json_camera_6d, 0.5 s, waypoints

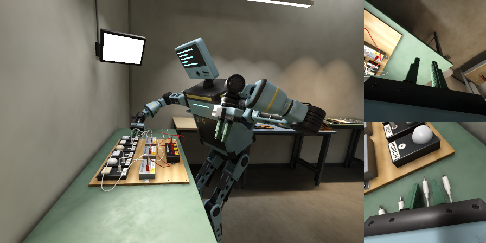R -388 121 1440, -12 78 -62, -99 -8 10, 27. L 151 62 696, -22 97 10, 54 20 -82, 27. Base. Camera 443, 5 -98 -21
{"right": {"position": [-0.388, 0.121, 1.440], "rotation": [-0.033, -0.623, -0.781, -0.992, -0.076, 0.102], "gripper": 0.027}, "left": {"position": [0.151, 0.062, 0.696], "rotation": [0.815, 0.130, 0.565, 0.536, 0.203, -0.819], "gripper": 0.027}, "base": [0.000, 0.000, 0.000]}

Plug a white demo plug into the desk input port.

{"right": {"position": [-0.387, 0.122, 1.442], "rotation": [-0.031, -0.617, -0.787, -0.992, -0.080, 0.102], "gripper": 0.000}, "left": {"position": [0.151, 0.062, 0.697], "rotation": [0.815, 0.130, 0.565, 0.536, 0.203, -0.820], "gripper": 0.027}, "base": [0.000, 0.000, 0.000]}
